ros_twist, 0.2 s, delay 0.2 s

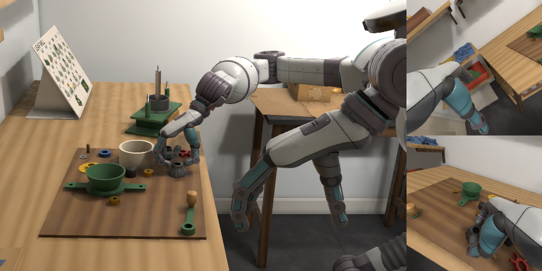R 710 -98 30, -5 33 -94, 99 15 0, 18, tips 24 31 133, 25 85 135, 9 54 93. L 546 602 289, 0 0 -100, -100 0 0, 119, tips 21 13 152, 30 -130 154, 6 -130 154. Base. Camera 714 1248 665, -5 -93 -37, -100 4 5

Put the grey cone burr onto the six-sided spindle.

right_twist: {linear: {x: 0.000, y: 0.000, z: 0.000}, angular: {x: 0.00, y: 0.00, z: 0.00}}
right_gripper: {position: 0.000}
right_thumb: {thumb_x: 0.002, thumb_y: 0.003, thumb_z: -0.013}
right_index: {index_x: 0.004, index_y: -0.018, index_z: -0.020}
right_middle: {middle_x: 0.000, middle_y: 0.000, middle_z: -0.013}
left_twist: {linear: {x: 0.000, y: 0.000, z: 0.000}, angular: {x: 0.00, y: 0.00, z: 0.00}}
left_gripper: {position: 0.119}
left_thumb: {thumb_x: 0.000, thumb_y: 0.000, thumb_z: 0.000}
left_index: {index_x: 0.000, index_y: 0.000, index_z: 0.000}
left_middle: {middle_x: 0.000, middle_y: 0.000, middle_z: 0.000}
cmd_vel: {linear: {x: 0.000, y: 0.000}, angular: {z: 0.00}}
